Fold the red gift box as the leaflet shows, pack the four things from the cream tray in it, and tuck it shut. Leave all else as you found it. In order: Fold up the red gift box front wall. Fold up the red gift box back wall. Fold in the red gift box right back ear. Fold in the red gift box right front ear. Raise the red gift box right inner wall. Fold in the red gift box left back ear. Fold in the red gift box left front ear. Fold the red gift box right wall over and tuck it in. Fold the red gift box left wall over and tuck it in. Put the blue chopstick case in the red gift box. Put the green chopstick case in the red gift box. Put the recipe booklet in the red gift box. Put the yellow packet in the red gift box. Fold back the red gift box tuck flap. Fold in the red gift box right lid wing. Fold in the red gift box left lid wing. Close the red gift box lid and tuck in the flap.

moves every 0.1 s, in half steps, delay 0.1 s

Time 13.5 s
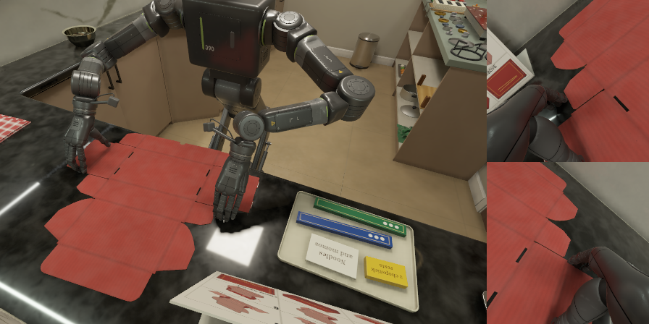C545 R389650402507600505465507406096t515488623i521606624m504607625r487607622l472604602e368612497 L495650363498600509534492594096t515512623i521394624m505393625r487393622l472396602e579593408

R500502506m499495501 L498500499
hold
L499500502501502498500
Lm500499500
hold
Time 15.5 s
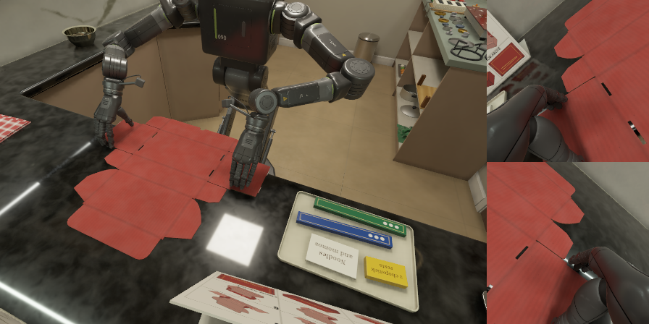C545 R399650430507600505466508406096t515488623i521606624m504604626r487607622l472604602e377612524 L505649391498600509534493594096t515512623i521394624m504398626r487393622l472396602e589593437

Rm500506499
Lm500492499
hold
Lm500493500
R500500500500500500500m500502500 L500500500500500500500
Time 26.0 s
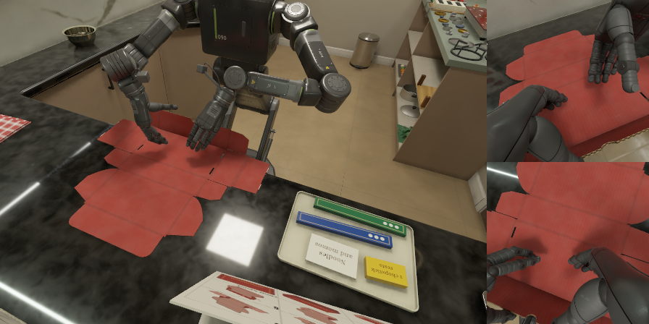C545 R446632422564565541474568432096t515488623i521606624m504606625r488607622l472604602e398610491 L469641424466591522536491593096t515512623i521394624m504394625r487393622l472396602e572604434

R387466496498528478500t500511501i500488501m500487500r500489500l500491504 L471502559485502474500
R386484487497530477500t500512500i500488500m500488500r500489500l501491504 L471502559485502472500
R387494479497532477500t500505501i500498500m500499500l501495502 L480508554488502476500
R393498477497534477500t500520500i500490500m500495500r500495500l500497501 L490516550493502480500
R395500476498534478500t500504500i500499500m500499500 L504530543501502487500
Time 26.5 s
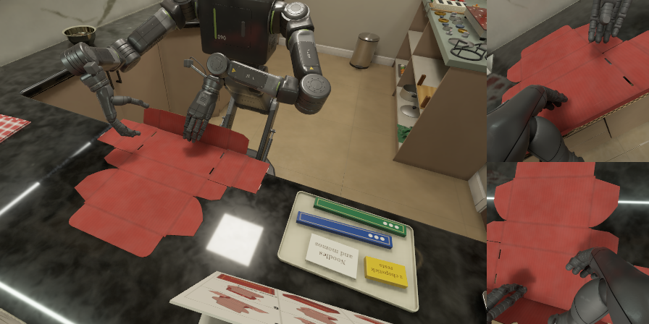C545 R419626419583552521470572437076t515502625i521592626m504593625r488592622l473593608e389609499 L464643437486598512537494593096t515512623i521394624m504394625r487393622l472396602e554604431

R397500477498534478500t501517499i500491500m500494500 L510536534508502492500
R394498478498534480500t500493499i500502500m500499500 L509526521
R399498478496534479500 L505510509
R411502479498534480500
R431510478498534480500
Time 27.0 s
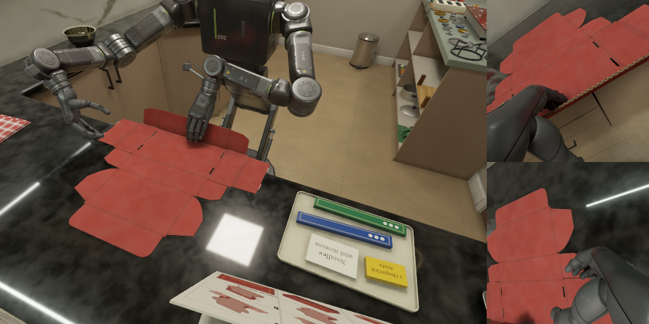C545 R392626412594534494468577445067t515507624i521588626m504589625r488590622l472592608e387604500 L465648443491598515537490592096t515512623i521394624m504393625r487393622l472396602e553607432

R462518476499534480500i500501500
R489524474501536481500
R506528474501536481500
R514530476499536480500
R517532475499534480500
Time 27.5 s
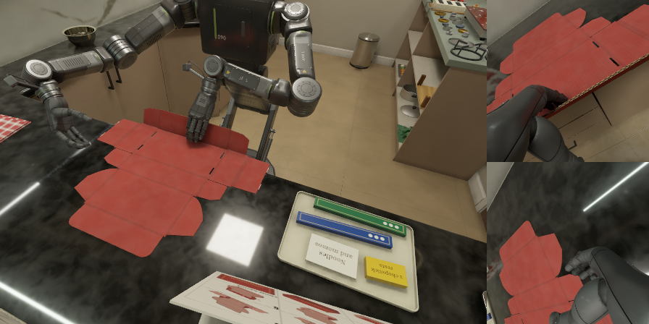C545 R386631404592518465467583455069t515505624i521589626m504589625r488590622l472592608e388611502 L465648443491599515537490592096t515512623i521394624m504393625r487393622l472396602e553607432

R516530476501532481500
R511518485501522487500
Lm500501501
hold
hold
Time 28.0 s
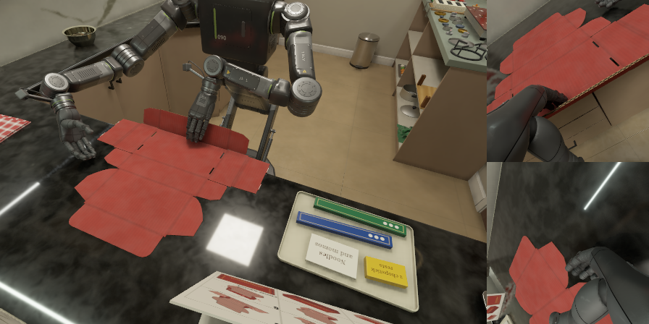C545 R387636400585508449468587461069t515505624i521589626m504589625r488590622l472592608e391617505 L465648443491599515537490592096t515512623i521394624m504393625r487393622l472396602e553607432

L502500501
Lm500501500
R504496500
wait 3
L501504503
L501506503
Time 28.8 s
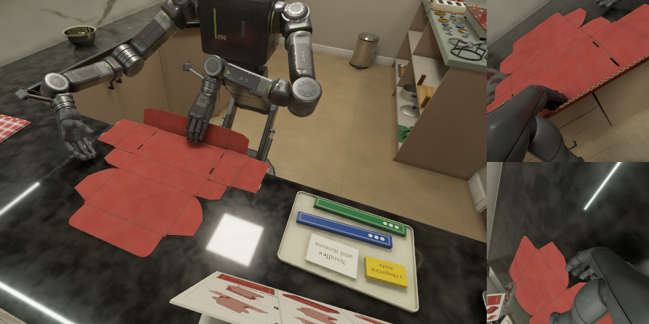C545 R388636399586508449468587461069t515505624i521589626m504589625r488590622l472592608e391617505 L465648443491599515537490592096t515512623i521394624m504394625r487393622l472396602e553607432

L503510503
L503510503e502500501
L503510503e502500501
L501508503
L501508503
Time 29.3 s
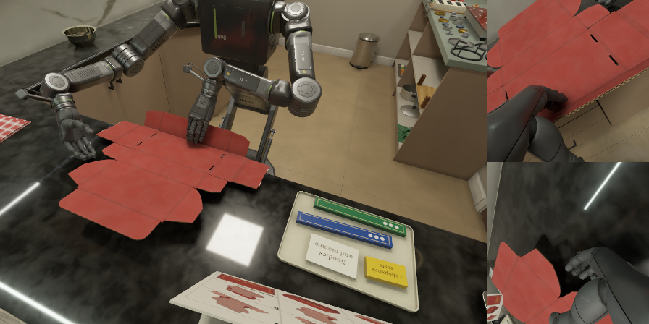C545 R388636399586508449468587461069t515505624i521589626m504589625r488590622l472592608e391617505 L465651443491599514537490592096t515512623i521394624m504393625r487393622l472396602e553608432

hold
hold
hold
R530496480
R555496460
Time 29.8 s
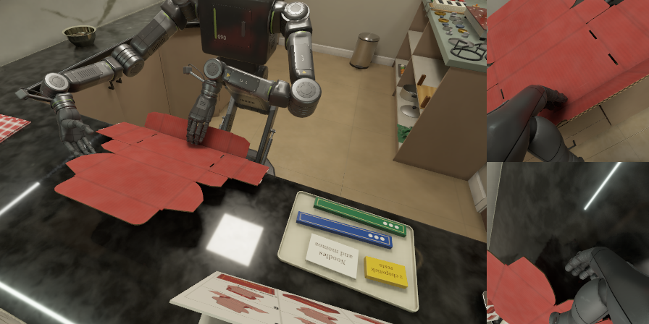C545 R389636398585508449468587461069t515505624i521589626m504589625r488590622l472592608e392617504 L465651443491599514537490592096t515512623i521394624m504393625r487393622l472396602e553608432

R572496447e527496466 L504500502m500502500
R571496449
R564486460498500504500
R555476473496498505500 L502496501
R533480488 L499480491497500501500m500500501
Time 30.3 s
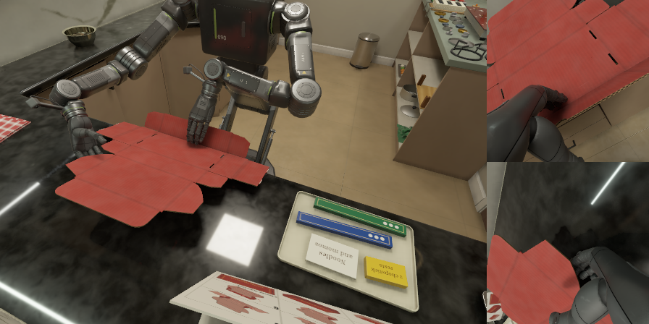C545 R404635387586509449467586461069t515505624i521589626m504589625r488590622l472592608e398617497 L465652443491599515537490592096t515512623i521394624m504395625r487393622l472396602e553608432

R514490497 L498462478494500504500
L505466461491498511500m500499500
L516484450490500520500
L528500447489500526500e582500512
L533506447491500527500
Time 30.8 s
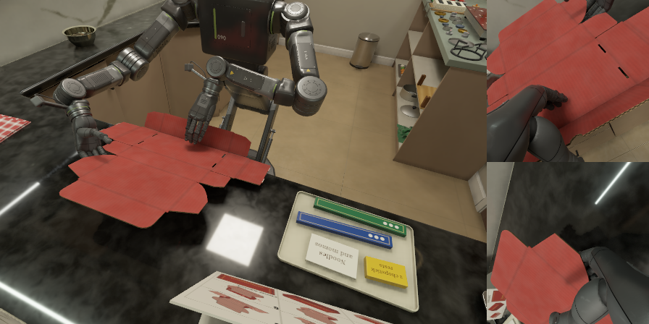C545 R407633386586509450467585459069t515505624i521589626m504589625r488590622l472592608e398617496 L466647435482598509538499593096t515512623i521394624m504394625r487393622l472396602e563606432

L525518450499500519500
Ri500500499 L514528456506500511500
L502522468518498499500
R500498500499498502500 L500522478528498490500t496493502
R502486505492492510500l500503499 L499524482529500488500t493491503m499499500r497495499
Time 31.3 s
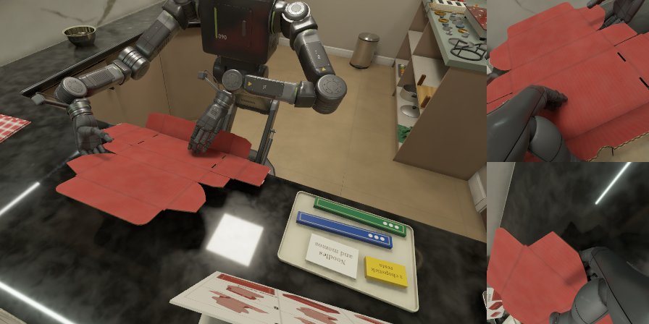C545 R407632387586509450467585459069t515505624i521589625m504589625r488590622l472592608e398616496 L469648426471595512537499593096t520519621i521394624m505394625r490397622l472396602e571605434

R506470518483486519500i500500501 L501528487521500491500t492490503r497494499
R510460528479482526500l500502500 L504532491516500494500t492488503r496493499
R514458534479480526500 L505534493516500494500t492486504m499496500
R515462537479480526500l500497501 L505536493518502494500t492487503m498496500r495491499
R517464537479480526500i500497500l500494502 L505538493520502493500t493489503m498495500r495490499
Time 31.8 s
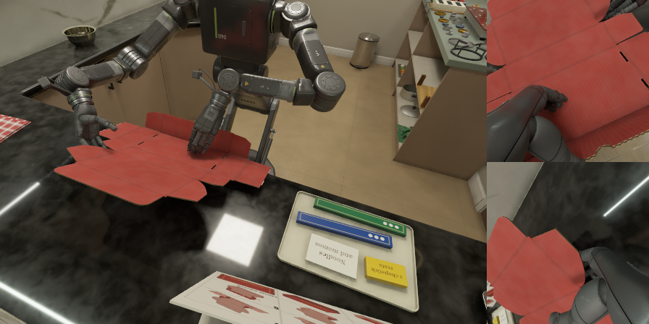C545 R410625395590518459459571442071t515505624i521592625m504590625r488590622l473594607e393619503 L469646425475595520536490593096t517514622i521394624m505397625r490400622l472396602e569603433

R520470541478482528500 L505540493520502493500t494491502m498494500r494488498
R520474545478482528500i500496500 L504542495520502493500m498492500r493487498
R521480550478482528500m499499500l499500500 Lr493485497
R522482550476484527500i500495501l500501500 L506544496m498490499r492484497
R524490551476484527500m499498500 Lt496495500m498490499r492483496e501504503
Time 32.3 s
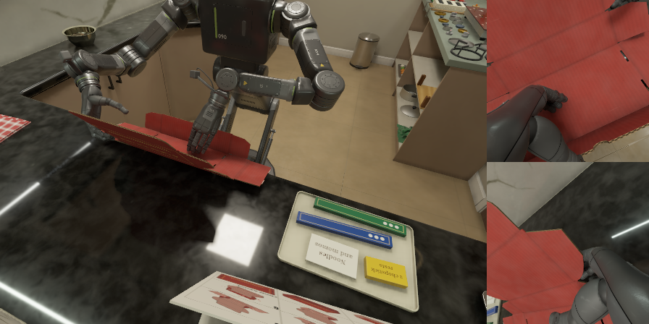C545 R414618407589533468455547423071t515505624i521590625m504591625r488590622l473587610e389623515 L469646425476594523536487592096t514509624i521394624m504398626r489400622l472396602e568602432

R523494553478484528500l499503499 Lt497495501m498489499r492481496
R524500557478484528500m500497500l499504499e477510566 Lm498489499r492480495
R526504563476484527500 L507542494517500496500t500497500r491479494
R527514570477484525500i500501499m501497500r500496500 Lt502501500r491480493
R524518566480486522500i500502499r500495500 Lt503503499m501505500r490479492
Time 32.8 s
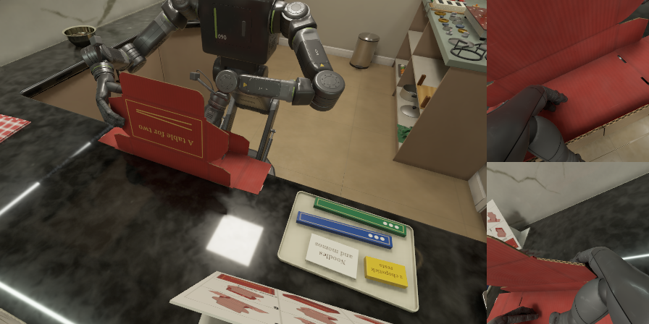C545 R420618423583547471458518411068t515505624i521586626m503590625r487593622l472592608e384626532 L469647425477594524537485592096t511505624i521394624m502386625r489397623l472396602e569602432

R517514542488490514500 Lt503504499m502507501
Ri500502500r500495500 Lt502503499r489480492
Rm500501500r500495500 Lt502500499m500505501r493491495
R501500498503500499500r501495500l501500500 Lt501498500m498503502r497497498
Rr501495500 Lt500497501r500501500
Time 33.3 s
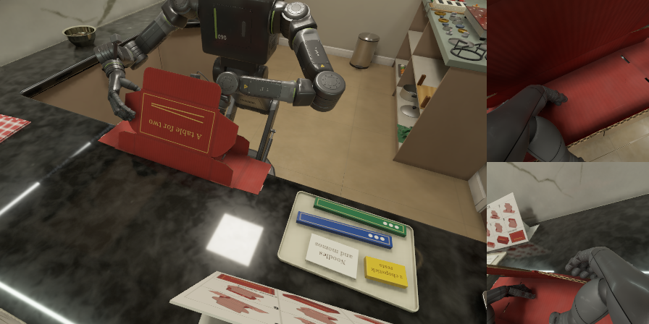C545 R422621431580553472463507408069t515505624i521589625m504589625r487591621l473592608e383627538 L469648423476594525536485592096t516509623i521394624m506393623r478374614l472396602e569602432

Lm497502503r500504502
Rl499500500 Lr502505503
R499500491503502497500r500494500 L503528508m497503504r503507504
R490494468509506489500 L503526508m496503503r504509504
R481488442517512481500 L503524508m496504503r505510504
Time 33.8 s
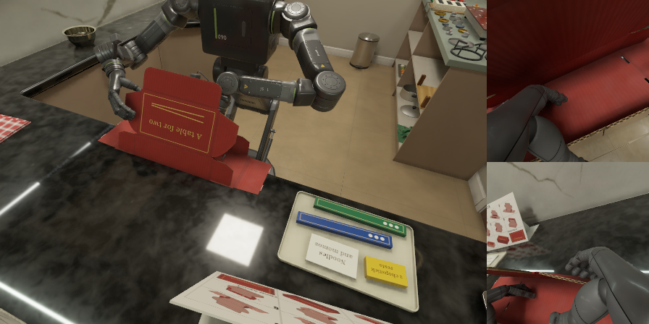C545 R422620430581552472462509408069t515505624i521589625m504589625r488589621l473590609e384627536 L469647423476594525536485592096t516509623i521394624m506393625r481379617l472396602e569602432

R478486428523514477500 Lt499499500m496504503r504510504
R479492431523514475500r499499501 Lt499499500r504512504
R479496435523514475500 Lr504514504
R481502440523514475500r499500501 Lt499499500m496503502r504514503
R482506443523514475500r500501500
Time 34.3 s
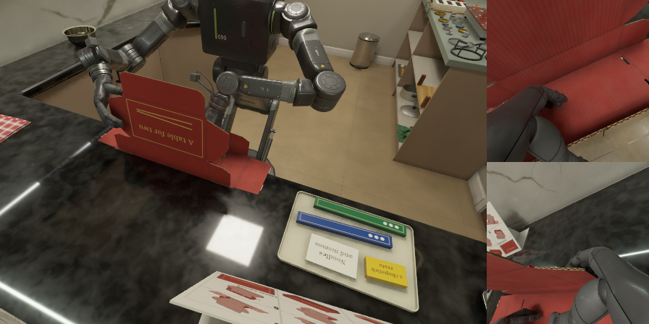C545 R417618414587540471457533416069t515505624i521589625m504589625r487587622l473590609e387624520 L469647423476594525536485592096t516507623i521394624m505394626r488392621l472396602e569602432

R484510446523514475500 Lm496503501r501507502
R483514447521516474500
R484518450521516476500r500501500 Lm496503501r499502501
R483520452521516476500 Lr499501501
R484520454520514478500r500501500l500502499 Lm495503501r498500500
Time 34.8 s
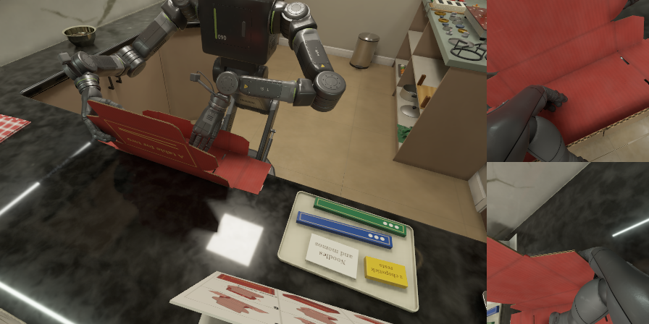C545 R412621400590525465458560432069t515505624i521589625m504589625r487589622l472590609e391620508 L469647423476594525537485592096t515507623i521394624m505394626r489398622l472396602e569602432

R491514470512510486500 Lr498499500
Rl500502499 Lr498498500
L505526509t501500500r498497500
Rl499502499
Rl499503499 Lm496503500r497496500
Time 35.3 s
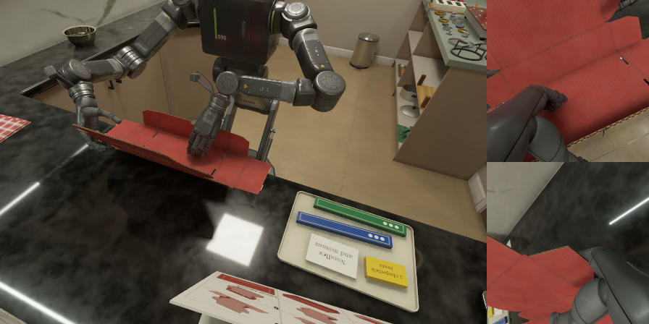C545 R411623396590521463459566437069t515505624i521589625m504589625r487589622l473589609e393619505 L469647423476594525537485592096t515507623i521394624m504393626r489398622l472396602e569602432

Lr497495500
Lr497494499
R500502496 Lr496493499
R498502495 Lm498503501r496493499
Lm499503501r496492499
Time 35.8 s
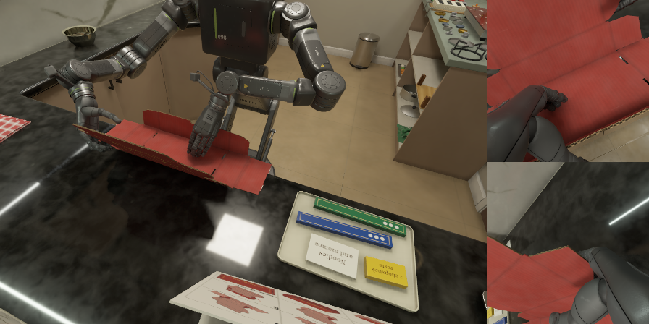C545 R410623396590521462459566437069t515505624i521589625m504589625r487589622l473590609e393619504 L469647423477594525537485592096t516507623i521394624m502393625r489397622l472396602e569602432

hold
Lr495491498
Lm500503501
Lr494490497
Lm501503501
Lr493489497
Lm501504501
Lm501504501r493489497
Lm501504501r493490497
hold
Lm501503500r492490497
hold
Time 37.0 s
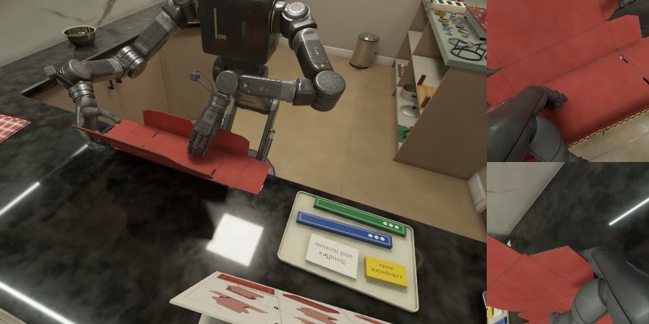C545 R410623396590521462459566437069t515505624i521589625m504589625r487589622l473590609e393619504 L469647424477594525536485592096t516507623i521394624m504395626r488393622l472396602e569602432

Lm501501500
Ri500499500 Lm500498500r492491497
Lm500497500
hold
Lr492492497
hold
Lm499498499
hold
Lr492493498
Ri500501500 Lm500499500
hold
Lr492493499
hold
Lm500501500
Lr492493498
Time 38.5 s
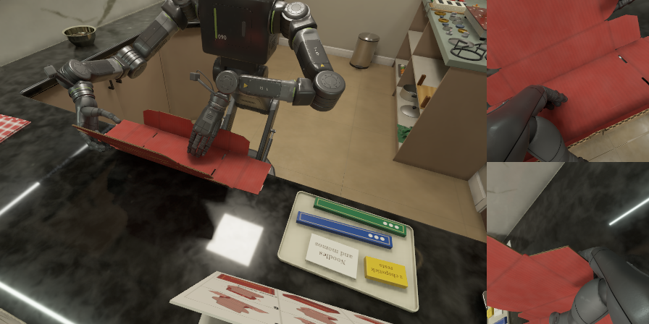C545 R410623396590521462459566437070t515505624i521590625m504589625r487589622l473590609e393619504 L469647424477594525537485592096t516507623i521394624m504393625r488393622l472396602e569602432

R496506500501498509500t500506500i500495500m500495500r500495500l500496500
R489516511501496524500r500491500l500496500
R482522518501494535500t500506500i500495500m500495500r500496500l500497500 Lr492494498
R480526522501492539500t500505500i500495500m500495500r500495500l499501499
R480526522501492539500i500495500m500495500r500500499l499503498
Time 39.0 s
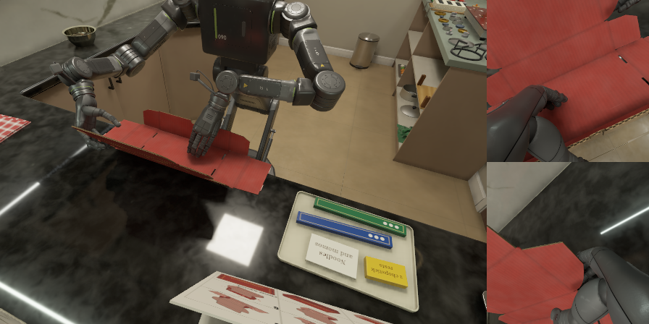C545 R407627400586539466449556435057t515512624i521584625m504583625r487583622l474582611e390618507 L469647424477594525537485592096t516508623i521394624m504394625r487393621l472396602e569602432

R483526521500490541500t500505500i500497500m500499500r500499500l499500498
R483526521500490541500t501517498i500491499m500495499r500498500
R481524520501492539500t502529494i500484498m500492498r500496500
R483526521501492539500t500496500i500501500m500499500r500498500
R483526521499490539500t499486502i500507501
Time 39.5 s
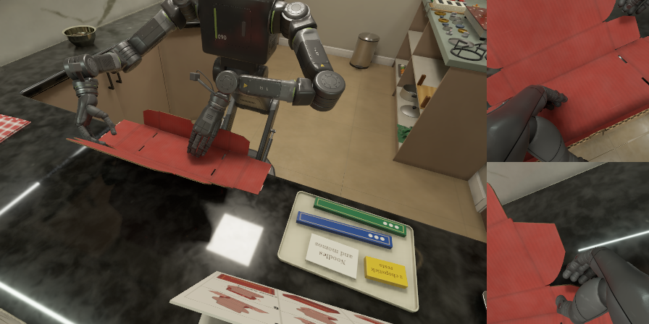C545 R402634407569567472437536431025t516532621i521571624m504575624r487579622l473582609e385617513 L469647424477594525537485592096t516508623i521394624m504394625r487393621l472396602e569602432

R483526519499490539500r500501500
R483526521500492541500
R499524513500492537500
R529522499500494530500t500499500
R545506501499496517500e503502497 Lt500499500r493495499
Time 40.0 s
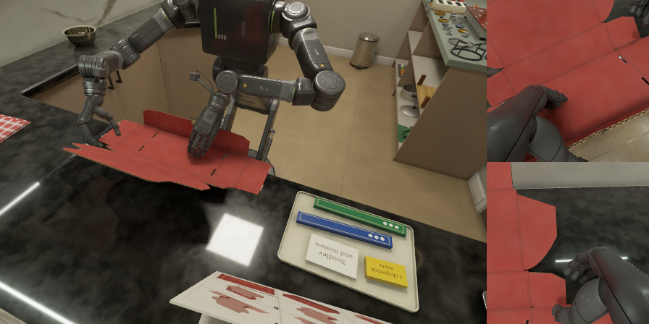C545 R400641411546585476434515426049t515515624i521580625m504579625r487580622l473582609e383617517 L469647424477594525537485592096t516508623i521394624m504394625r487392621l472396602e569602432

R543484522500496500500
R535468541502498486500i500499500
R539466542505498476500
R549470527511498472500i500497500
R556474506517498470500
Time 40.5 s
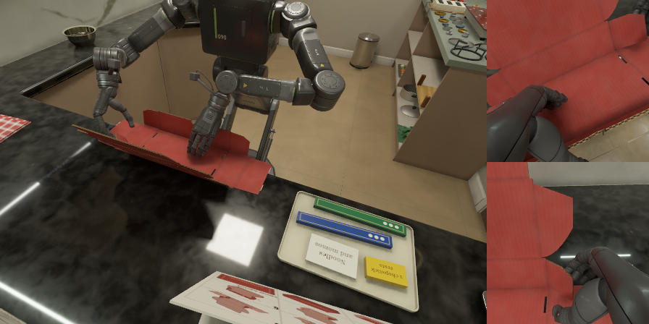C545 R411635420556580479437524426050t515515624i521581625m504579625r487580622l473582609e382617520 L469647424477594525537485592096t516507623i521394624m504394625r487393621l472396602e569602432

R560480486522502472500i500496500 L506528500512500496500
R558488470525506476500
R553498457527508481500 Lr494495499
R545508449528512484500
R537516442530514486500
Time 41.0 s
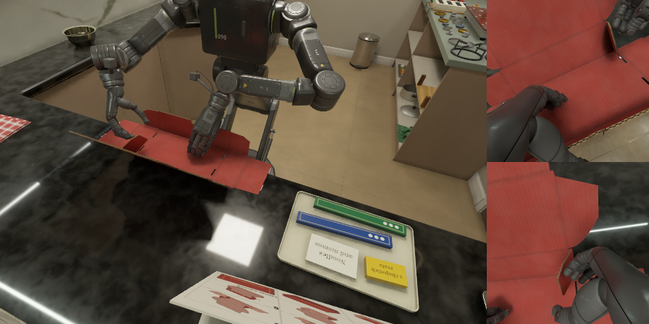C545 R425632413570571491441551437049t515515624i521578625m504579625r487580622l473582609e389615505 L469647424477594525537485592096t516507623i521394624m504394625r487393621l472396602e569602432

R528524438529514488500
R516522450522510489500
R507512473510506496500i501501500
hold
R499502497i500502500 L504526502r493495499
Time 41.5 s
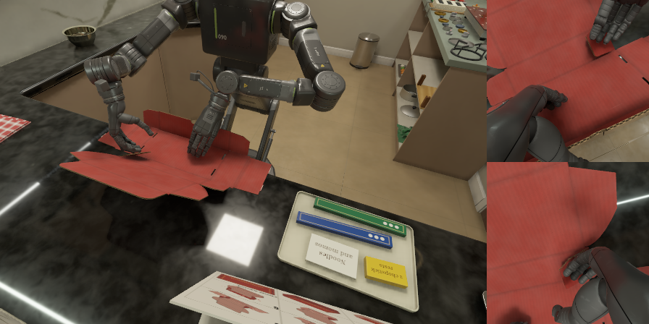C545 R429635404574567496441563450049t515515624i521577625m504579625r487580622l473582609e397612493 L469647424477594525537485592096t516507623i521394624m504394625r488393621l472396602e569602432

hold
Ri500502500 Lt499500500
Ri500502500
Ri500502500
Ri500502500 Lt499499501r492495499
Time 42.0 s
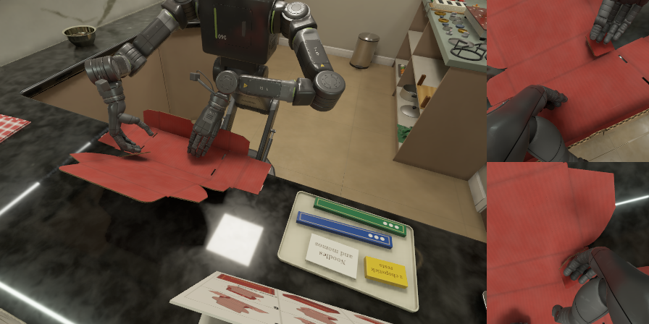C545 R429635405574567496441563450049t515515624i521579625m504579625r487580622l473582609e397612494 L469647424477594525537485592096t516508623i521394624m504394625r488393621l472396602e569602432

R498502495i500502500
hold
hold
R500502496 Lt500499500
Lr493496499
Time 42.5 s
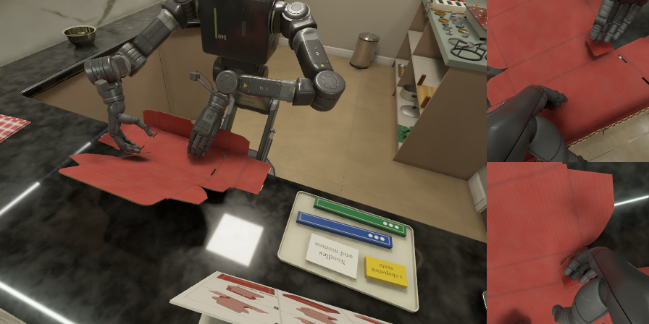C545 R428636404574567496441563450050t515515624i521579625m504579625r487580622l473582609e397612493 L469647424477594525537485592096t515507624i521394624m504394625r487393621l472396602e569602432

Lt500500499
hold
Lt501500500
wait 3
Lr492496500
hold
Lt499499500
hold
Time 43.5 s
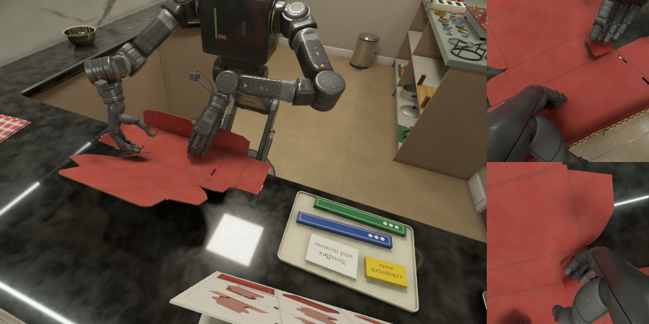C545 R428636404574567496441563450050t515515624i521580625m504579625r487580622l473582609e397612493 L469647424477594525537485592096t515507623i521394624m504394625r487393622l472396602e569602432

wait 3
Ri499501500
R499500497 Lr493495498
R493490517491496505500
R484480543478488511500
R467480558470486516500i501500500
R456488555469486517500e444514583
R448496548470486520500
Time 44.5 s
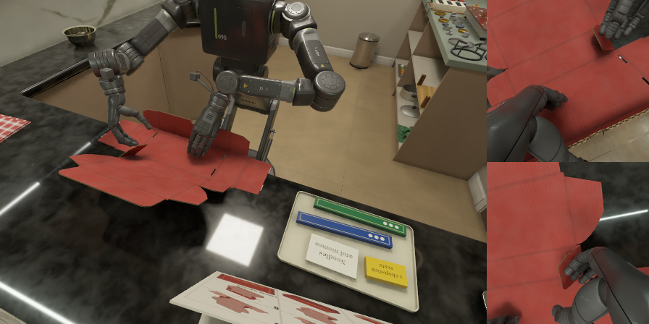C545 R424633413569572490440549437050t515515624i521580625m504579625r487580622l473582609e388616507 L469647424477594525537485592096t515508623i521394624m504394625r487393621l472396602e569602432

R445502544471488523500
R450502547474490526500 Lt501499500
R459500552475494529500
R469498554478496532500 Lr493496500
R472498558478496532500 Lt500500501
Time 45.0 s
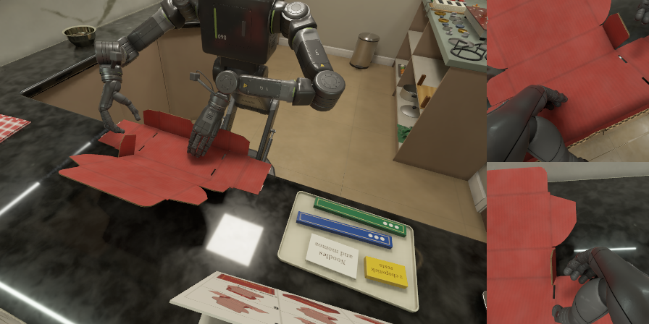C545 R411633426553582477438519424050t515515624i521580625m504579625r487580622l473582609e378616528 L469647424477594525537485592096t516507623i521394624m504394625r487393621l472396602e569602432

R473496556480496533500
R473498556480496533500
R474498557480496533500
R476502559481496531500 Lt500499500
R500512567484498524500 Lt500500499
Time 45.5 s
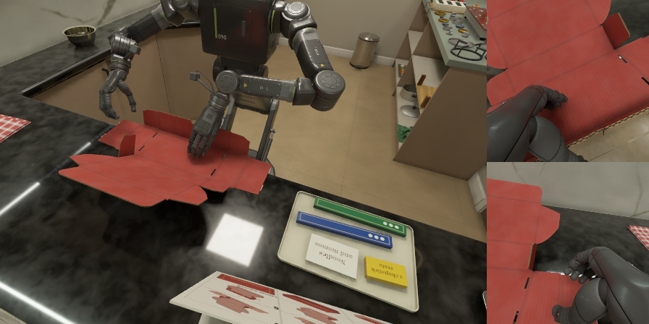C545 R403632441528588462440486421050t515515624i521580625m504579625r487580622l473582609e373611551 L469647424477594525537485592096t516508624i521394624m504394625r487393622l472396602e569602432

R532528574490498513500
R564540544
R579544498e530566474
R555530456503502499500e533570440 Lr493497499
R512510436504504500500
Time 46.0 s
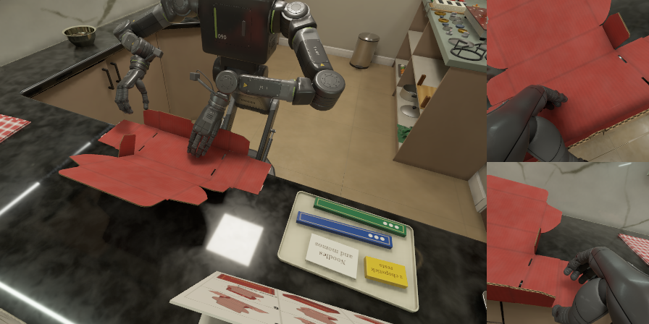C545 R415640449521588457442476422050t515515624i521580625m504579625r487580622l473582609e377619554 L469647424477594525537485592096t516508623i521394624m504394625r487393622l472396602e569602432

R489494428505508498500
R495488429506512496500
R516488431506514496500 Lt499501501
R535492437507514494500 Lt499503500
R552496452505512493500t502503500 Lt499503500
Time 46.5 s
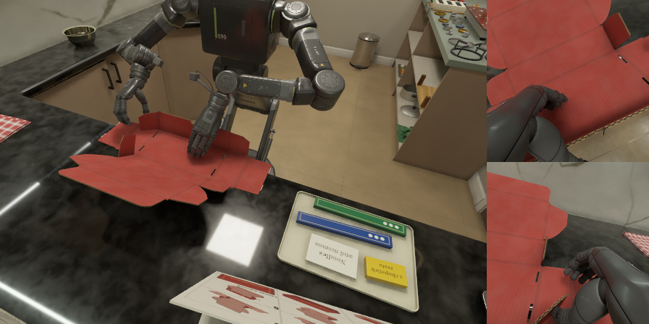C545 R417638433520589459434482427052t513512624i521580625m504579625r487580622l473582609e384626534 L469647424477594525537485592096t515510623i521394624m504394625r487393621l472396602e569602432

R564502470506512492500 Lt500502500
R568508492505510493500e539526453
R568512509504506495500 Lr494496499
R547510513502504496500
Rt502499500
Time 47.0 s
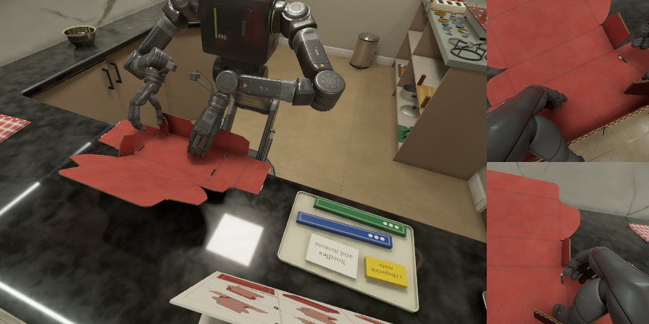C545 R431639431522589461429487431048t515516624i521580625m504579625r487580622l473582609e393633523 L469647424477594525537485592096t515513623i521394624m504394625r487392621l472396602e569602432

Rt501498500
R502502496 Lr494498500
Rt500496500 Lt500498501
Lr494498501
Rt500495500 Lt500497501
R484500496499498502500t500490500i500503500m500504500r500504500l500503500 Lt500496501r494499501
R447494491498494506500t499488500i500504500m500505500r500505500l500505500
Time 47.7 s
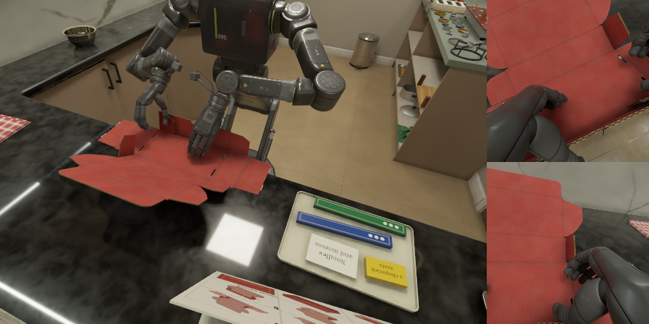C545 R432639431522589460428487431051t517515624i521580625m504580625r487581622l473583609e393633524 L469647424477594525537485592096t515513623i521394624m504394625r488392622l472396602e569602432

R415492495495490511500t499489500i500504500 Lt500497501
R408494512491488518500t499493500
R424500527486490524500t499500500e451466581 Lr493498499
R451502534483494530500t499504500e467476575 Lt499499500
R468506535482498534500t500505500e481486566
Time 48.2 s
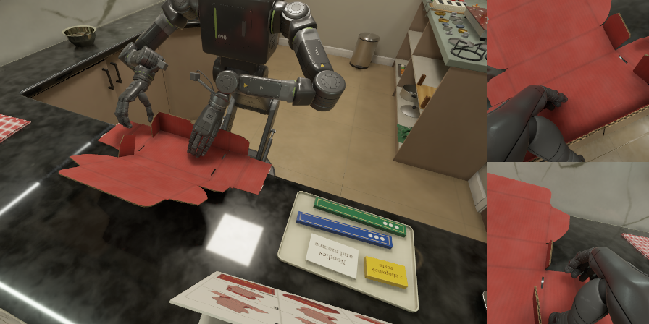C545 R413638436510588454437469428063t515506624i521584625m504584625r487585622l473587609e382625540 L469647424477594525537485592096t515511623i521394624m504394625r487393621l472396602e569602432

R477508534482500534500
R477508534482500534500
R475508533481500535500 Lt500501500
R475508533481498535500
R476510531482498534500 Lt500500499
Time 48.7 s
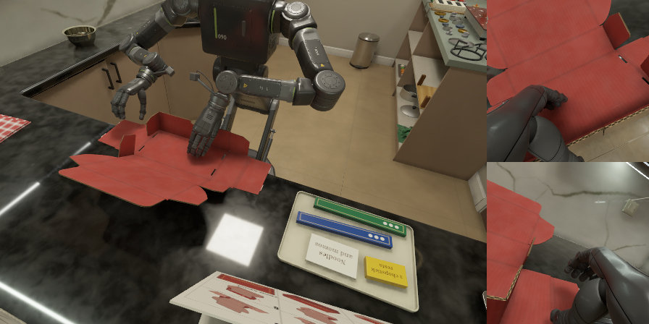C545 R406640445485578440452441435060t515509624i521584625m504584625r487585622l473587609e381623555 L469647424477594525537485592096t515513623i521394624m504394625r487393621l472396602e569602432

R475510533482498534500 Lt500499500
R475510533480500533500
R476518527481500531500 Lt501498500
R480544518485500526500 Lt501497501r494498501
R486562507491498518500e515514517
